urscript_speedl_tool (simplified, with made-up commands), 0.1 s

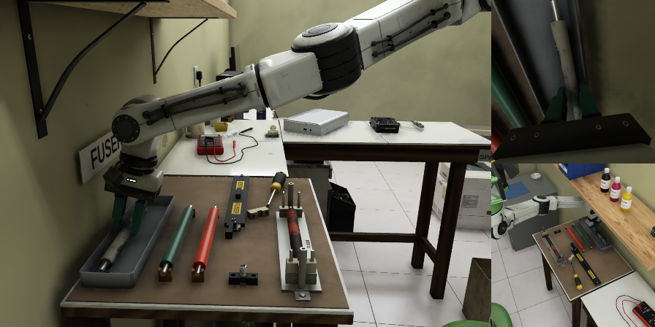R -233 363 731, -24 97 1, -97 -24 4, 27. Base. Camera 398, 0 31 95, 100 0 0

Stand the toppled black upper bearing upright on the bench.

speedl(in_tool([0.003, -0.005, -0.123, 0.00, 0.00, 0.00]), a=5)
rq_move(190)
set_base([0.000, 0.000, 0.00])
